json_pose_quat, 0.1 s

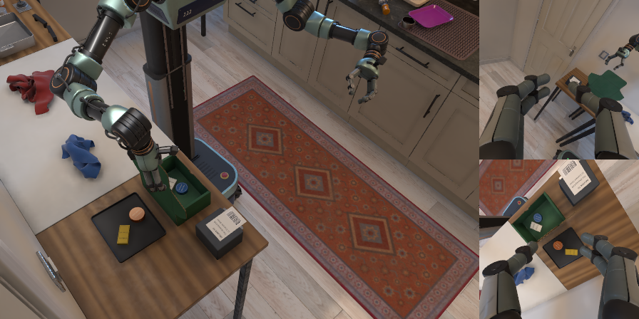R 458 -486 328, 2 20 -98, 76 -64 -12, 66, tips 0 -42 145, 12 41 146, -12 41 146. L 676 188 344, 33 -92 -22, -82 -39 42, 28, tips 0 23 145, 12 -22 147, -12 -22 147. Base. Camera 1044 -842 1281, -39 47 -80, 72 69 5
{"right": {"position": [0.458, -0.486, 0.328], "rotation": [0.089, -0.905, -0.412, -0.051], "gripper": 0.066, "thumb": [0.000, -0.042, 0.145], "index": [0.012, 0.041, 0.146], "middle": [-0.012, 0.041, 0.146]}, "left": {"position": [0.676, 0.188, 0.344], "rotation": [0.463, 0.723, -0.298, 0.418], "gripper": 0.028, "thumb": [0.000, 0.023, 0.145], "index": [0.012, -0.022, 0.147], "middle": [-0.012, -0.022, 0.147]}, "base": [0.000, 0.000, 0.000]}

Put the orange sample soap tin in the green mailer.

{"right": {"position": [0.451, -0.531, 0.299], "rotation": [0.096, -0.891, -0.443, -0.039], "gripper": 0.065}, "left": {"position": [0.675, 0.188, 0.344], "thumb": [0.000, 0.023, 0.146]}}
